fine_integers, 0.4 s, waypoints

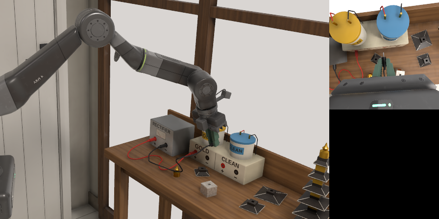R 817 5 142, 32 14 -94, 40 -91 0, 11. Camera 268 -1175 702, 28 90 -33, 96 -28 5
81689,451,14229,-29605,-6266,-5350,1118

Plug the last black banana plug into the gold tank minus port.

80003,6639,9087,-29495,-6420,-5283,21
